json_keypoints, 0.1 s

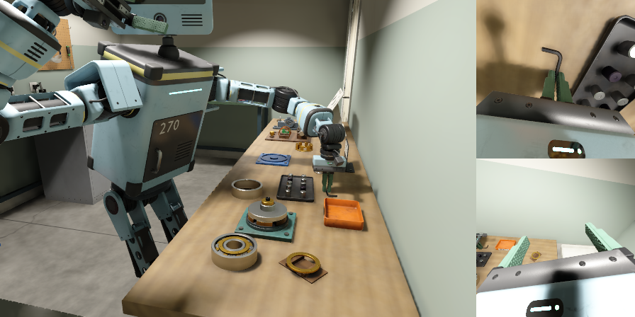R 385 -404 555, 95 21 -21, 28 -90 35, 110. L 570 264 14, 0 0 -100, -92 -39 0, 6. Base. Camera 850 -875 478, -48 83 -30, 86 50 0
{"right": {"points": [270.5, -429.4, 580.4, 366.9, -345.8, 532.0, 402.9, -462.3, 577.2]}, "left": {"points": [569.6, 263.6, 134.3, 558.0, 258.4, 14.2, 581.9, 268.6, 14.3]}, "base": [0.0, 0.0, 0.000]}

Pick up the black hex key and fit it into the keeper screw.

{"right": {"points": [278.5, -434.7, 572.5, 373.2, -349.1, 524.3, 410.7, -467.3, 563.4]}, "left": {"points": [569.5, 263.7, 134.1, 560.6, 259.6, 14.1, 579.2, 267.5, 14.2]}, "base": [-0.1, 0.2, 0.000]}
